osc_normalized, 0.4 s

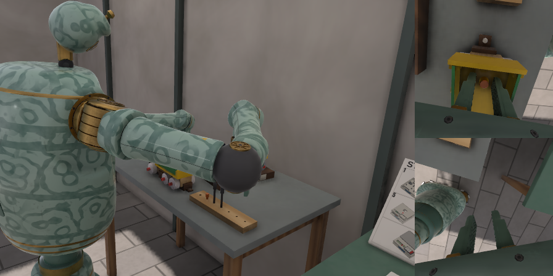R 400 -331 221, 0 0 -100, 50 -86 0, 26. L 542 152 78, -1 0 -100, -99 10 1, 26. Base. Camera -242 -958 658, 60 73 -31, 78 -62 4

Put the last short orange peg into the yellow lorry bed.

[0.000, 0.000, 0.000, 0.000, 0.000, 0.000, 0.53, -0.008, -0.035, 0.164, -0.015, 0.000, 0.001, 0.54, 0.000, 0.000, 0.000]
